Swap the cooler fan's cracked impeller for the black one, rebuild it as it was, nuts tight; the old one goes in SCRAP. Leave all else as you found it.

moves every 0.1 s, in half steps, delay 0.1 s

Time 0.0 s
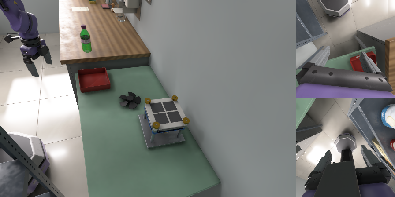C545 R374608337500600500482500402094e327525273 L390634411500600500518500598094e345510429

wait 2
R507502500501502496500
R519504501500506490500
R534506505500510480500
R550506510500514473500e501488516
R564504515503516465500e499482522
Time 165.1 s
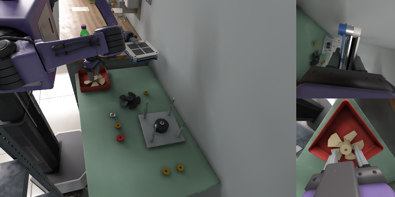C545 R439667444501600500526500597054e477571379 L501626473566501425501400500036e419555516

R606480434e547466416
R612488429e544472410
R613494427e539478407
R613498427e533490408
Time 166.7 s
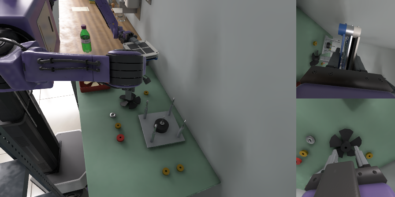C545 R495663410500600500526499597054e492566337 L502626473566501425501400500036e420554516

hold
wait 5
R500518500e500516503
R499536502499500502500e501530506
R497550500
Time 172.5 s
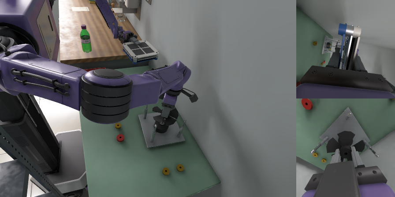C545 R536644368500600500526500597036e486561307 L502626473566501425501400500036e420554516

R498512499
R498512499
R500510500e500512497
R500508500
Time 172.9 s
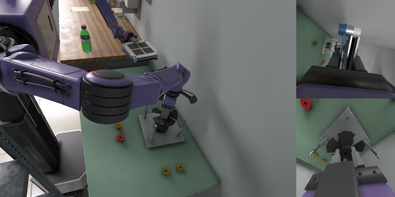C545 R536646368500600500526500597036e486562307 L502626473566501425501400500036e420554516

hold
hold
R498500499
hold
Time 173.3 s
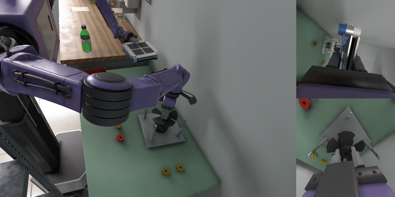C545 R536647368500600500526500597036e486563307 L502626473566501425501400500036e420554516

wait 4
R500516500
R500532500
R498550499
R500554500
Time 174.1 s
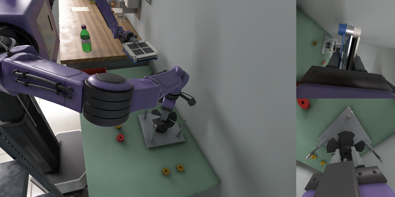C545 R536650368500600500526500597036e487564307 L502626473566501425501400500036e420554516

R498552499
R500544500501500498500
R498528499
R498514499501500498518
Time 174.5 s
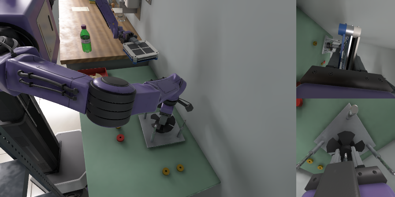C545 R536658368500600500526500597036e488567309 L502626473566501425501400500036e420554516

hold
hold
hold
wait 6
R500474500
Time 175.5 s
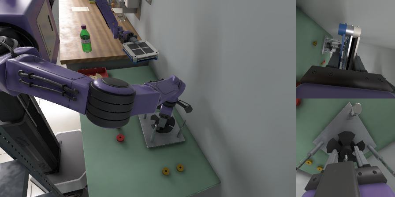C545 R536659368500600500526500597054e488568309 L502626473566501425501400500036e420554516

R497444500e493478485
R489408504e488460476
R475388507500500500490e483448470
R449384512e479444467
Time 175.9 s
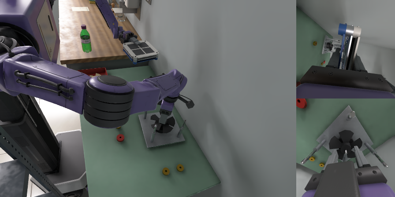C545 R536650368500600500526500597054e487565307 L502626473566501425501400500036e420554516

R423394517e476446465
R397420526e475454467
R379446530e477464471
R366478533e483476480
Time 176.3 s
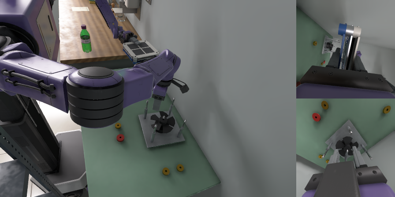C545 R523634371501600500526499597044e483556301 L502626473566501425501400500036e420554516

R363504534e489484487
R363528534e498494499
R367546532e507504510
R374564529e515512521
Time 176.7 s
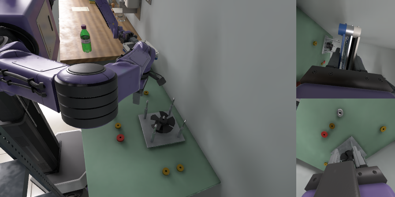C545 R502634376501600500526500597044e481553299 L502625473566501425501400500036e420554516

R383578528e523524532
R398592524e528534543
R412602522e530548550
R434606516
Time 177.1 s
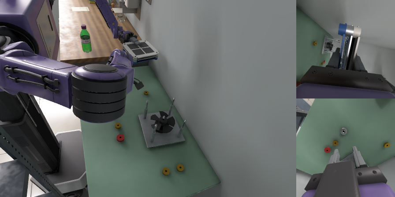C545 R485645380501600500526500597044e484556304 L502625473566501425501400500036e420554516

R452600512
R471584506
R483566503
R493542500
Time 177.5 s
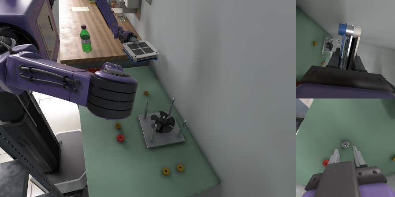C545 R476662383500600500526500597044e488564311 L502626473566501425501400500036e420554516

hold
hold
R500500500
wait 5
R500518500e502516501
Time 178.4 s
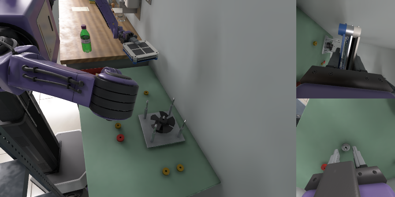C545 R475667383500600500526500597044e489567313 L502626473566501425501400500036e420554516

R502536501e501530508
R502550501
R502548501
R500534500
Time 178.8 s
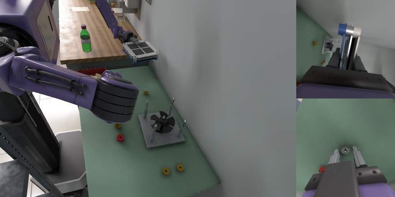C545 R475673383500600500526500597044e489571314 L502625473566501425501400500036e420554516

R498518499500500500500
hold
R498500499500500500460
R498500499500500500460
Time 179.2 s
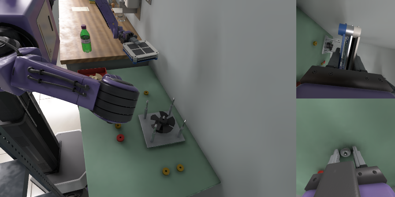C545 R475676383500600500526500597044e489573315 L502626473566501425501400500036e420554516

R500498500500500500461
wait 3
R498500499
hold
R498486499
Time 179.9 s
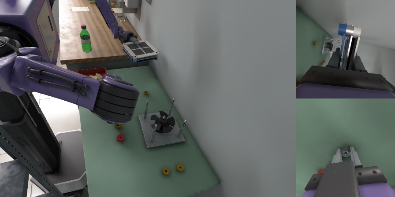C545 R475676383500600500526500597029e489573315 L502626473566501425501400500036e420554516

R500464500
R506434499e495464476
R512408497
R526390492
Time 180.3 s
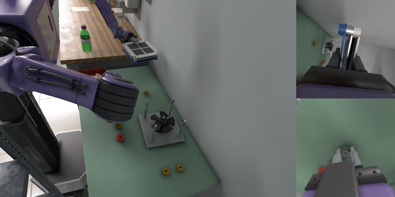C545 R475673383500600500526500597029e489570314 L502626473566501425501400500036e420554516

R540384490e479430457
R558386485e474440451
R570392482
R585404478
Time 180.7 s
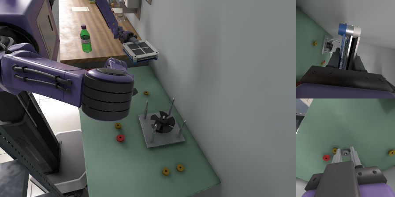C545 R480656382500600500526500597029e486560307 L502626473566501425501400500036e420554516

R596414474
R606428474e482480474
R613438471e487490483
R619452471e494498491
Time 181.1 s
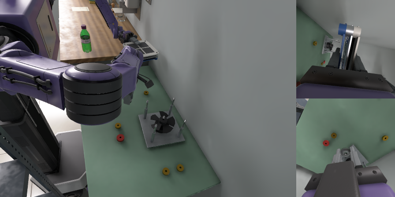C545 R496638378500600500526500597029e482554301 L502625473566501425501400500036e420554516

R623462469
R624478467
R624490467
R614508470
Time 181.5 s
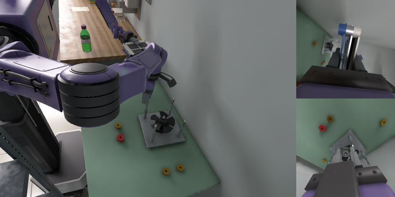C545 R516632373499600500526500597029e482553300 L502625473566501425501400500036e420554516

R601522475
R576534481e516530522
R549540487
R526534492
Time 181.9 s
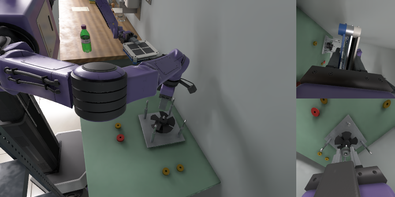C545 R533634369499600500526500597029e484556305 L502626473566501425501400500036e420554516

R511522496
hold
hold
hold
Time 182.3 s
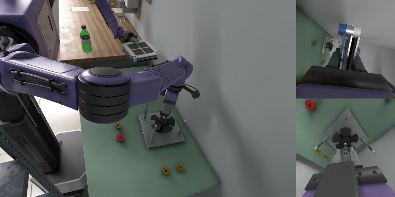C545 R537638368500600500526500597029e485559306 L502626473566501425501400500036e420554516

hold
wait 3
R498516499
R498536499
R498552499
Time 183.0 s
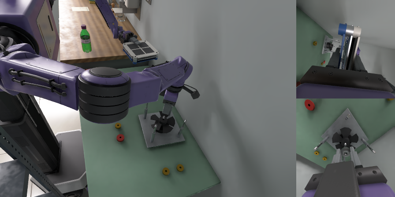C545 R537640368500600500526500597029e486559306 L502626473566501425501400500036e420554516

R497556500
R497550500
R497542500
R498526499
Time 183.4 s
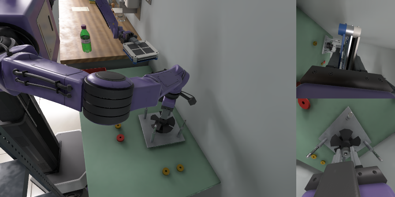C545 R536649368500600500526500597029e487563307 L502626473566501425501400500036e420554516

hold
hold
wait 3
R500510500
R500522500
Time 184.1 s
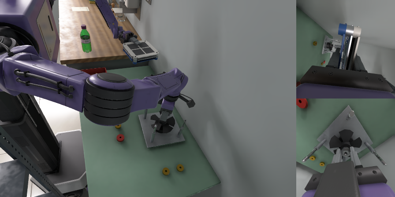C545 R536651368500600500526500597029e487564308 L502626473566501425501400500036e420554516

R500530500
R500528500
R499518502
R498508499500500500515
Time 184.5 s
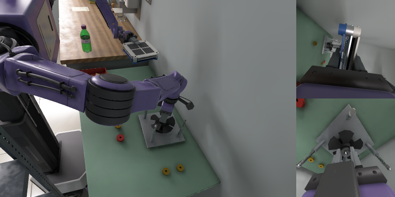C545 R536655368500600500526500597029e487566309 L502626473566501425501400500036e420554516

Re500508497
hold
R500500500
hold
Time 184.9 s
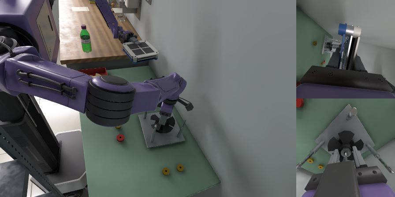C545 R536656368500600500526500597044e487567309 L502625473566501425501400500036e420554516

hold
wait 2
R498474499
R492452497
R467444488
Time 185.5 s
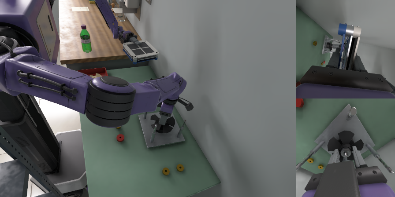C545 R536656368500600500526500597044e487567309 L502626473566501425501400500036e420554516

R435456477500500500503
R401482462e458484422
R382502455e450498413
R370524451
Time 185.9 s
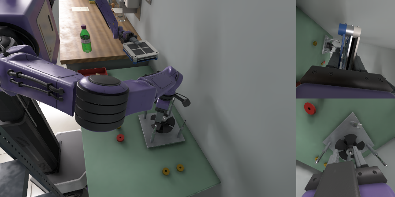C545 R528648365500600500526500597047e484561301 L502626473566501425501400500036e420554516

R367534452
R367546454
R372554455
R387560461
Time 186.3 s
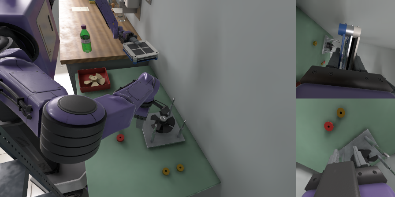C545 R510652358500600500526500596047e475563288 L502625473566501425501400500036e420554516

R403562466e464532464
R431558476e479530477
R455552484
R476534492
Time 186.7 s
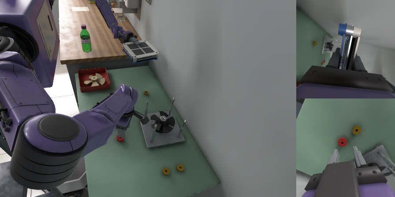C545 R491663351500600500526500596047e468568281 L501625473566501425501400500036e420554516

hold
hold
hold
hold
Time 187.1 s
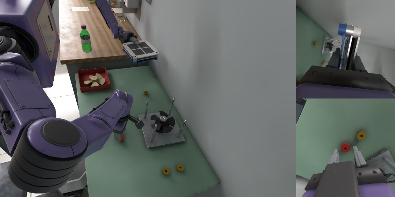C545 R488667350500600500526500596047e468569280 L502626473566501425501400500036e420554516

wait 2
R500500500
hold
R501514498
R500532497
R500546497
R501550498
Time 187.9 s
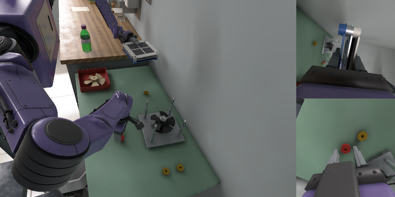C545 R488670350500600500526500596047e469570281 L501625473566501425501400500036e420554516

R500538500
hold
hold
R498500499500500500460
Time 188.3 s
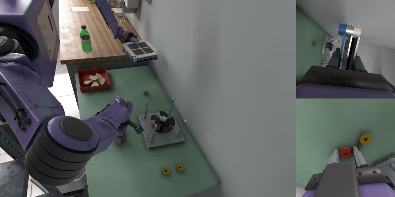C545 R488676350500600500526500596047e471572284 L502626473566501425501400500036e420554516

R498500499500500500460
R501500498500500500460
R500500500500500500490
R500500500500500500490
R500500500500500500490
hold
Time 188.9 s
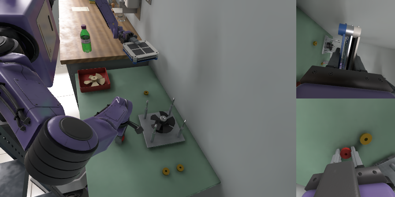C545 R488676350500600500526500596034e471572284 L502626473566501425501400500036e420554516

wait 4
R500496500
R504476501500492500500
R512450504500484500500
R535426513500468500500e493478490
R561410522500456500500
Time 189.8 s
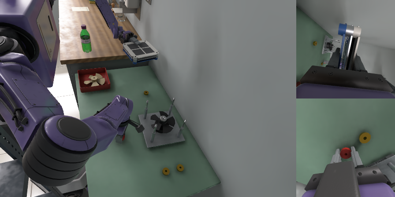C545 R489673350500600500523500597034e471570283 L502626473566501425501400500036e420554516

R583408532500446500500
R602412538500442500500
R611420542500440500500
R617424544500440500500e544472555
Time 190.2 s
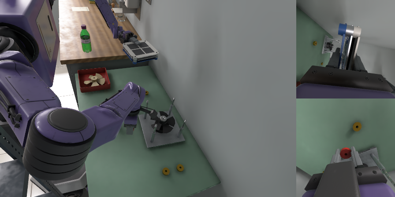C545 R501659354500600500496500600034e472565285 L501625473566501425501400500036e420554516

R618428545500438500500e541480555
R617434544501440498500e542490561
R609442541501444498500
R597450537501450498500
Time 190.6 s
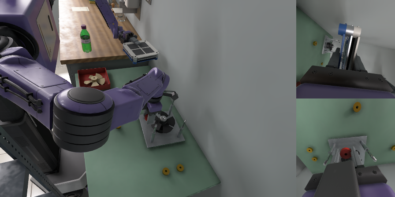C545 R520647361499600499462500593034e480562295 L502626473566501425501400500036e420554516

R580462529501460498500
R561470522501470498500
R538482513500482500500
hold
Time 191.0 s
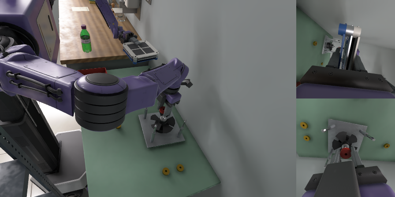C545 R534640367500600500441500580034e485561304 L502626473566501425501400500036e420554516

hold
hold
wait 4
R500502500
R500516500
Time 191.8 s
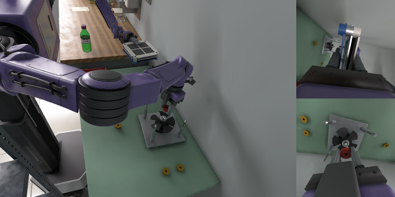C545 R536639368499600500438500578034e485561305 L502626473566501425501400500036e420554516

R498532499
R500546497501500498500
R500552497
R500550497
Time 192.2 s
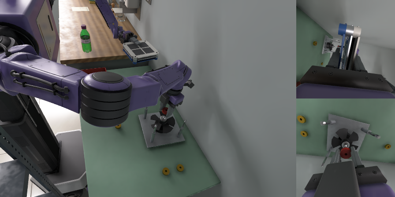C545 R537644368500600500438500578034e486562306 L502626473566501425501400500036e420554516

R498546499e505528506
R499536502
R499528502
R500516500
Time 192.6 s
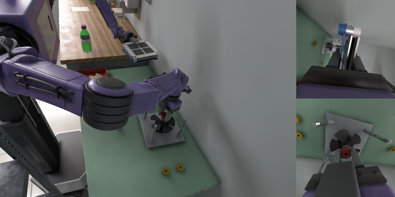C545 R537651368500600500438500578034e486566307 L502626473566501425501400500036e420554516

hold
hold
hold
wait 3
R500502500500542500500
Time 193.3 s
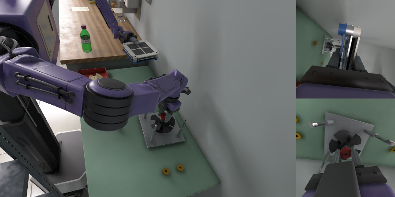C545 R536653368500600500438500578034e487567307 L501626473566501425501400500036e420554516

R500502500500586500500
R500502500500622500500e503482510
R500502500500634500500
R501502498500638500500
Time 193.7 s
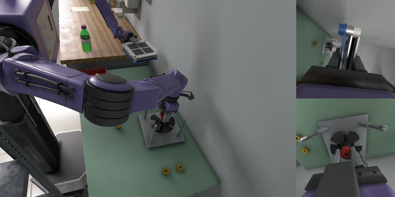C545 R536653368500600500479500598034e487565308 L501625473566501425501400500036e420554516

R500502497500640500500e503478512
R500502497500640500500
R500502497500640500500e503482512
R500502497500638500500
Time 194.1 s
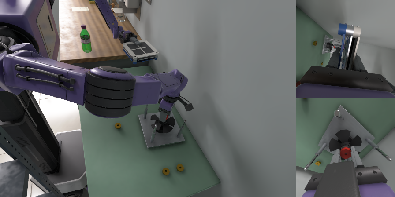C545 R536653368500600500554500584034e487561310 L501626473566501425501400500036e420554516

R500502497500638500500
R500502497500638500500e501472518
R500502497500640500500
R500502497500640500500e502474521
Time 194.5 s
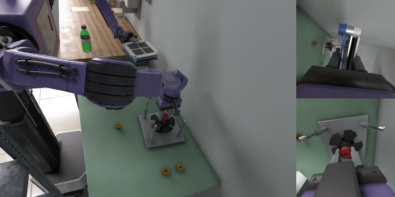C545 R537653368500600500598500522034e488557313 L501626473566501425501400500036e420554516

R498502496500640500500
R498502496500638500500e501474523
R498502496500638500500
R498502496500638500500
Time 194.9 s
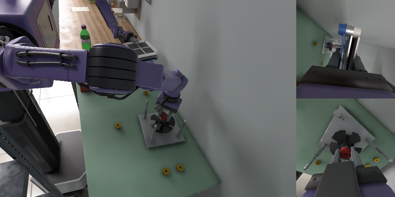C545 R537653368500600500584500446034e488552316 L502626473566501425501400500036e420554516

R498502496500638500500e499470532
R497502498500640500500
R497502498500640500500e498472533
R497502498500640500500
